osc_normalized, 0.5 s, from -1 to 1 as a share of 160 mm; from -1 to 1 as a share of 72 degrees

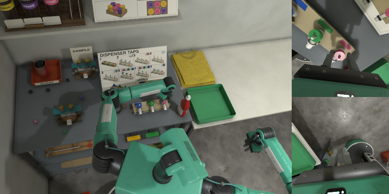R 451 -479 167, -1 1 -100, -95 -30 0, 17. L 661 67 72, 1 -1 -100, 89 -45 1, 41. Base. Camera -205 86 1453, 53 6 -85, 28 -96 10

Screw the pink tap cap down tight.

[0.000, 0.000, 0.000, 0.000, 0.000, 0.000, 0.69, -0.001, 0.001, 0.002, 0.001, 0.001, 0.508, 0.35, 0.000, 0.000, 0.000]
